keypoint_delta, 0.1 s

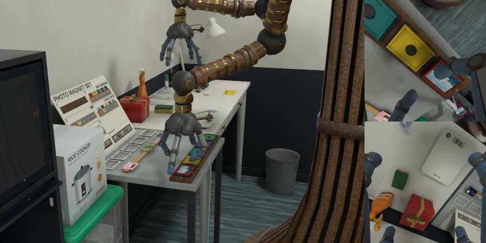R -10 329 2038, 0 100 0, -53 0 -85, 195, tips 0 -110 179, 109 0 179, 0 109 179, -109 0 179. L 2 584 1384, 0 100 0, 96 1 -29, 47, tips 0 34 164, 142 0 161, 0 -33 163, -140 0 162. Base. Camera 631, 0 30 95, 100 0 0

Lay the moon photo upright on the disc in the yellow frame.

R500500501500501500500501500 L487498553505501498497501502t500501500i504500497m500499500r496500496 B500500500
